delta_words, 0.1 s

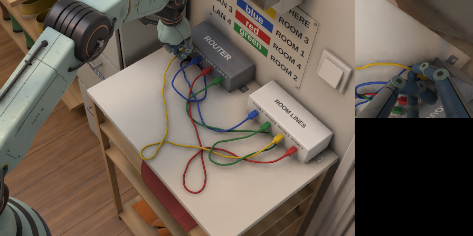R 1 1109 1014, 11 99 8, 78 -13 61, 14, tips 0 28 102, 8 1 146, -8 0 146. Base. Camera 1149, 0 82 58, 100 0 0

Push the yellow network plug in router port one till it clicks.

R right 5 away 6 tipaway 0 close 7t500500500i492502497m508502497 B500500500
